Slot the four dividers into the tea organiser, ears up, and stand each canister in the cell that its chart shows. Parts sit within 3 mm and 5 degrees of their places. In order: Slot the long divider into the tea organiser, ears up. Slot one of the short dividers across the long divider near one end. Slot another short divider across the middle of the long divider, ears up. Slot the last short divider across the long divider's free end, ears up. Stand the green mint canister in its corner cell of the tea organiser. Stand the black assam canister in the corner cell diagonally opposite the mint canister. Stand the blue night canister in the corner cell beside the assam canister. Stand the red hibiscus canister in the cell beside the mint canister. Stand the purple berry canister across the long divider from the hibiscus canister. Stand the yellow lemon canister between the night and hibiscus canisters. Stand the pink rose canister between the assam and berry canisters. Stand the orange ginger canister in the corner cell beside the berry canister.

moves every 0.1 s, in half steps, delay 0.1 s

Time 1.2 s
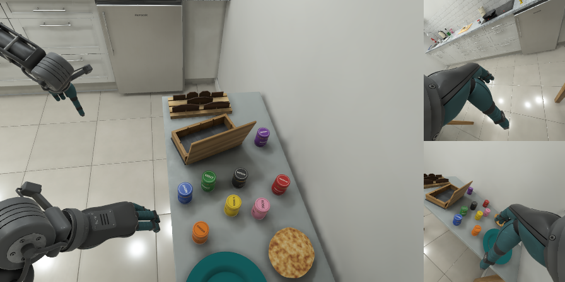C552 R465645299504599510592493540096t515488623i521606624m504606625r487607622e404657225 L396666409509600500569494428096t515512623i521394624m504394625r487393622e326589411

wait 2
Li501500500r500511501
Li502500500m501500500r500542494
Li502500500m502500500r502563467
Lr503550448
Lr502522456
Lr501502478
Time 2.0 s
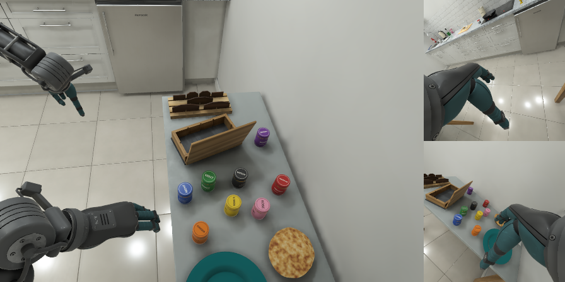C552 R465645299504599510592493540096t515488623i521606624m504606625r487607622e404657225 L396666409509600500569494428096t515512623i523394624m506394625r490460580e326589411

Lr500500492
Lt500499500i500501500m500501500
L500498500t500488501i500515501m500512500r500500498
L500496500
L500494500t500486501i501513500m500512500
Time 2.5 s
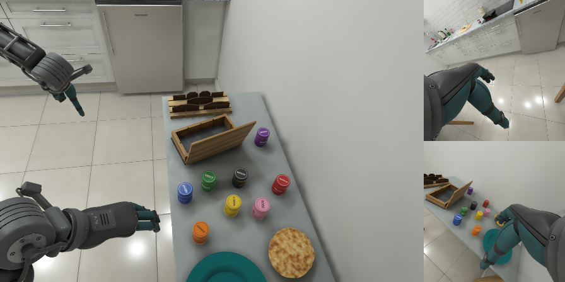C552 R465645299504599510592493540096t515488623i521606624m504606625r487607622e404657226 L396666409509600500569494428088t515505624i523404626m506401625r490460566e326589411

Lt500488500i501511500m500512500
Lt500487500i500512500m500512500
Lt500488500i500512500m500512500
Lt500489500i500512500m500512500
Lt500490500i500512500m501512500
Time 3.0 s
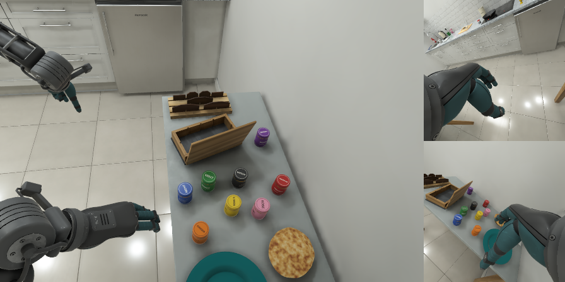C552 R465645299504599510592493540096t515488623i521606624m504606625r487607622e404657226 L396666409509600500569494428050t515486624i524423625m506420625r490460566e326589411

Lt500491500i500512500m501512500
L500502500499500498500t500490500i500505500m500511500
L503506501495498496500t500491500i500504500m500506500
L506512501490494492500t500496500i500502500m500504500
L510518500485490489500i500501500e492508506
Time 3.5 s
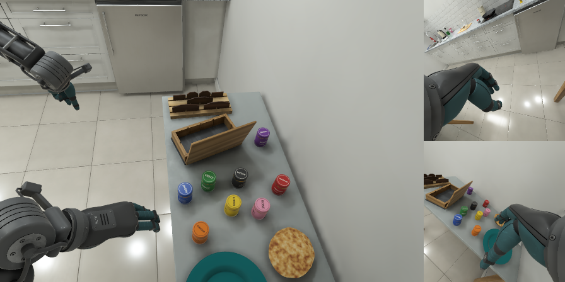C552 R465645299504599510592493540096t515488623i521606624m504606625r487607622e404657226 L396666409511599498569491429021t515472625i524436626m506435626r490460566e325590412

L514524500483488485500t501493498i499505499m500505498r500500499e488510508
L519526499478484482500t500498499i500502499m500502499r500501500e485514510
L522530500472480478500t500499500i500499500m500499500r500500501e480524516
L527530501469476473500i500498501m500498501r500500501e475526517
L533530502466474468500e474530518
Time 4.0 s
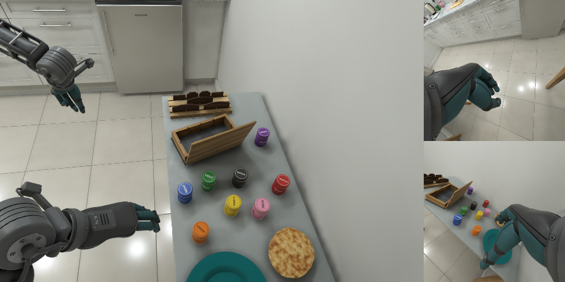C552 R465645299504599510592493540096t515488623i521606624m504606625r487607622e404657226 L401673409527595482575468442016t515469624i524438625m507438625r490460566e321595415

L539530504463470465500e469534519
L545526508461464461500e468540520
L550524516459458458500e468546520
L556518525457452455500e465550519
L559514537455448453500e464556518
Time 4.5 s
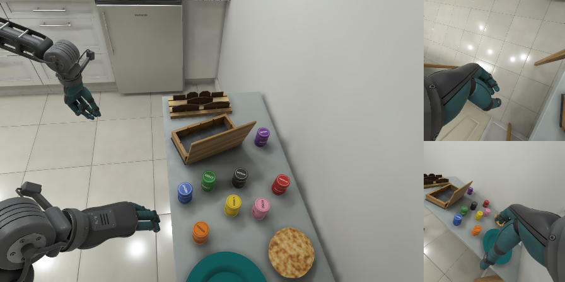C552 R465645299504599510592493540096t515488623i521606624m504606625r487607622e404657225 L414678410563571469570430482017t515469624i523437626m507437625r490460566e314604419

L559512550454442451500e463560516
L557510568456436450500e463562513
L549510585456430450500e465570512
L540514604457424452500e467572508
L525524621455420453500e467576506
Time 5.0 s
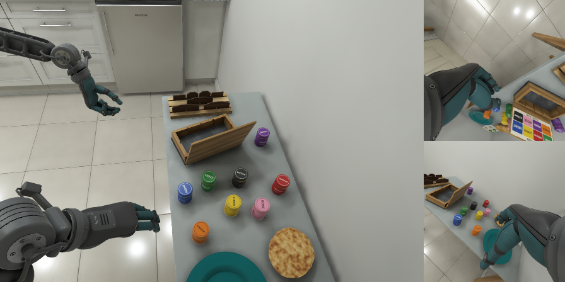C552 R465645299504599510592493540096t515488623i521606624m504606625r487607622e404657226 L429679427596528494528413541017t515469624i523437626m507437625r490460566e305620423

L508536635458416456500e471580500
L486552646458412461500e473582497
L464568649461408464500e475582493
L440588646461404468500
L416608636463402472500
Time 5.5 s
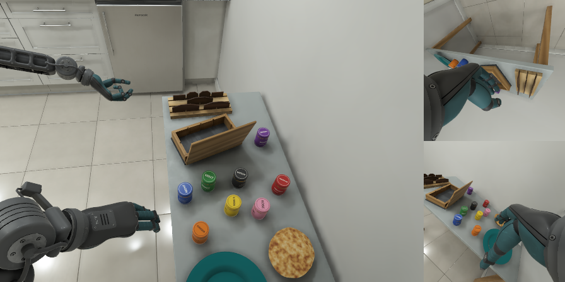C552 R465645299504599510592493540096t515488623i521606624m504606625r487607622e404657226 L426690464581505558458436564017t515469624i523437626m507437625r490460566e299640422

L395628619464402476500e489584481
L379642596462400480500e492590474
L380646566453398481500e499594467
L411632530441402475500e512598460
L464596498433412463500e528596456
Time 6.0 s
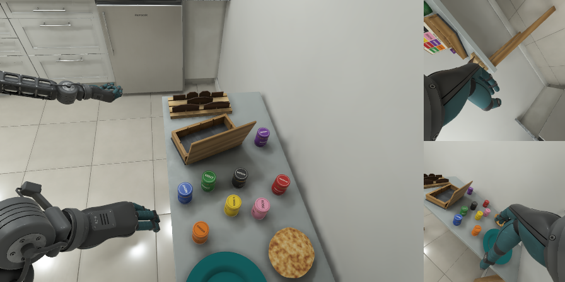C552 R465645299504599510592493540096t515488623i521606624m504606625r487607622e404657225 L398724490513526596409466521017t515469624i523437626m507437625r490460566e298662414

L510552486433416449500
L523516491441410443500
L508496504455406449500
L490488510468408457500e560536471
L480486509478412464500e556522479
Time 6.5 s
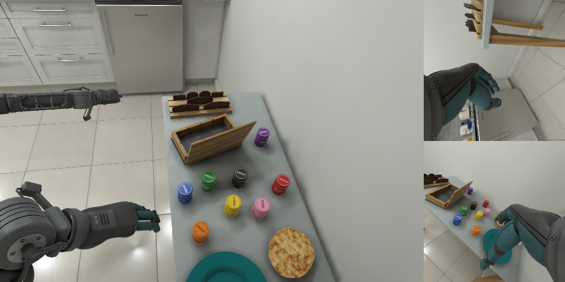C552 R465645299504599510592493540096t515488623i521606624m504606625r487607622e404657226 L396734488471573562410502456017t515469624i523437626m507437625r490460566e312678405

L478484503486418469500e552516481
L478486493489422474500
L481488486492426474500
L485490481494432477500
L488492479495440482500
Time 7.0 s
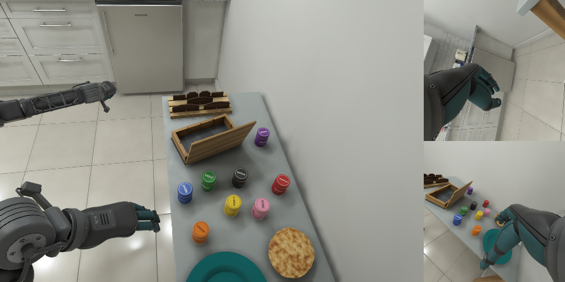C552 R465645299504599510592493540096t515488623i521606624m504606625r487607622e404657226 L391732486462587530455511411017t515469624i523437626m507437625r490460566e322681401

L489492476497446485500
L493494476496452488500
L494494477498458489500
L498494480499466491500
L497494482500472493500
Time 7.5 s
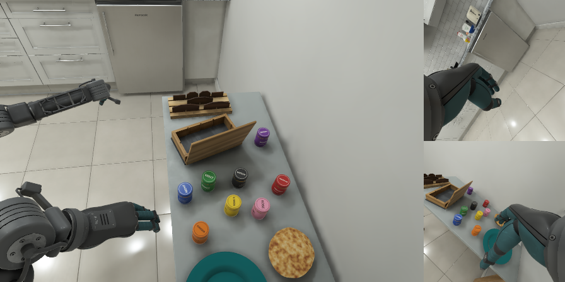C552 R465645299504599510592493540096t515488623i521606624m504606625r487607622e404657226 L389730479466594508504510401017t515469624i523437626m507437625r490460566e332682397

L498496487499480496500
L499498491499488498500
L501498497500494500500
hold
hold
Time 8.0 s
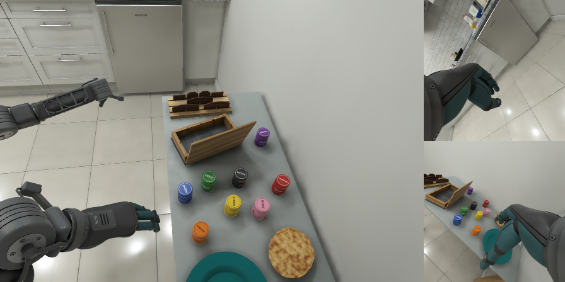C552 R465645299504599510592493540096t515488623i521606624m504606625r487607622e404657226 L389729477468595503517509402017t515469624i523437626m507437625r490460566e334682396

R500498500
R500490500e500490500 L500492500e499492498
R500476500e500476500 L500478500e499478498
R500460500e500462500 L500460500e499464498
R500448500e501452502 L500448500e498456501
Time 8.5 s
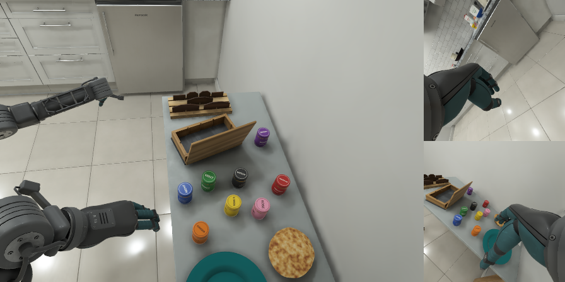C552 R465642299504599510592493540096t515488623i521606624m504606625r487607622e404652226 L388726477468595503517509402017t515469624i523437626m507437625r490460566e334678396

R500444500e502448503 L500444500e498454501
R500450500e501452502 L500450500e498454501
R500458500e500456500 L500456500e500456500
R500460500e499458498 L500460500e500456500
R500458500e500458500 L500458500e500456500
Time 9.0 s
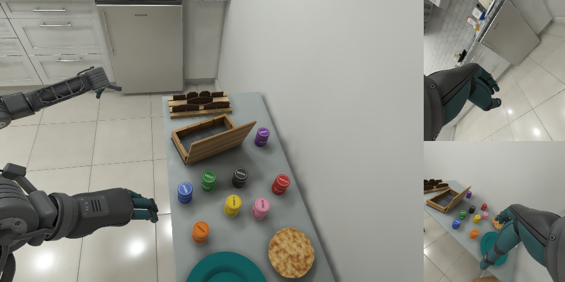C552 R465629299504599510592493540096t515488623i521606624m504606625r487607622e404640226 L388714477468595503517509402017t515469624i523437626m507437625r490460566e334667396

R500458500e500458500 L500456500e500456500
R500456500e500456500 L500454500e500456500
R500460500e499458498 L500458500e502456499
R500468500e498462497 L500468500e503456498
R500484500 L500484500e503472498
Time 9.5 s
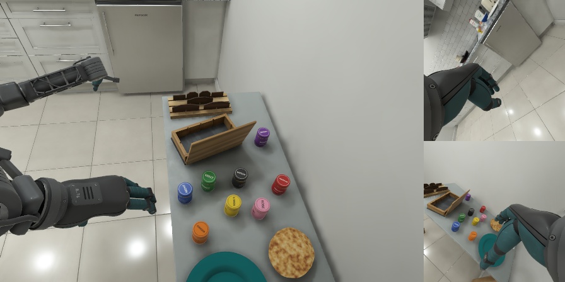C552 R465618299504599510592493540096t515488623i521606624m504606625r487607622e404630226 L388703477468595503517509402017t515469624i523437626m507437625r490460566e334656396

hold
hold
hold
hold
hold
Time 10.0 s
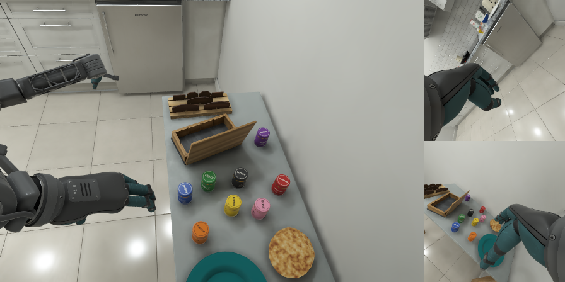C552 R465617299504599510592493540096t515488623i521606624m504606625r487607622e404629225 L388702477468595503517509402017t515469624i523437626m507437625r490460566e334655396

B501500500
B506500500
B515500500
B525500500
B535500500
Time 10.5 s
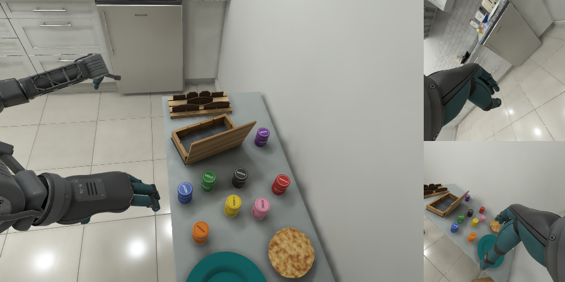C552 R469618300504599510592493540096t515488623i521606624m504606625r487607622e409629226 L393702477468595503517509402017t515469624i523437626m507437625r490460566e339655396

B543500500
B551500499
L503498501 B558501499
B564501499
B568500500
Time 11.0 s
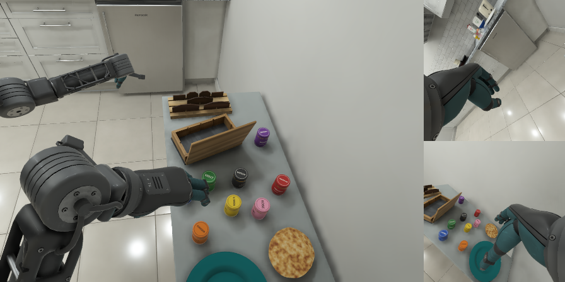C552 R495617304504599510592493539096t515488623i521606624m504606625r487607622e434629231 L419702482468595504517509402017t515469624i523437626m507437625r490460566e365655401

B572500500
B575501500
B576501499
B576500499
B575500499
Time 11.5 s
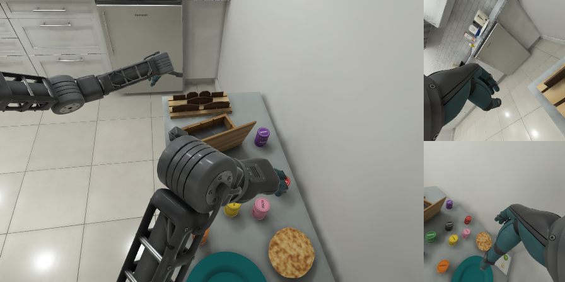C552 R528617310504599510592492539096t515488623i521606624m504606625r487607622e463629235 L452702487468595504517509402017t515469624i523437626m507437625r490460566e394655406

B573501500
B570501500
B565500500
R499500498 B559500499
B552501499
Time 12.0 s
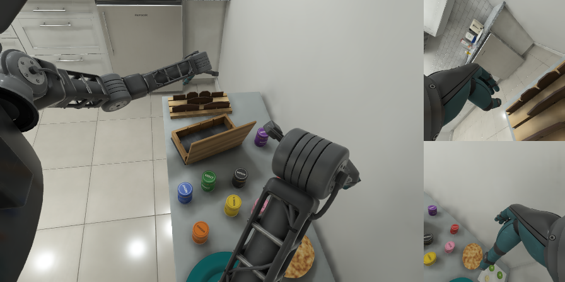C552 R563617315504599510592493539096t515488623i521606624m504606625r487607622e498629241 L487702493468595504517509402017t515469624i523437626m507437625r490460566e429655412

B545501500
B537500500
B528500500
B518500500
B509500500
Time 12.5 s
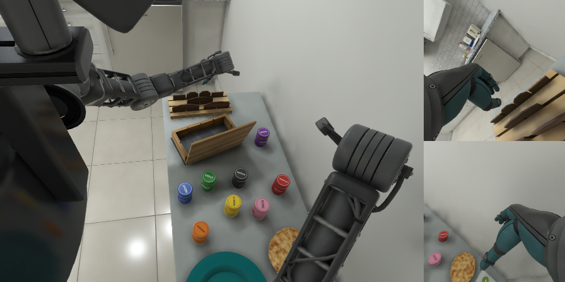C552 R583617318504599510592493539096t515488623i521606624m504606625r487607622e521629245 L507702496468595504517509402017t515469624i523437626m507437625r490460566e452655415

hold
hold
hold
hold
hold
L501512502
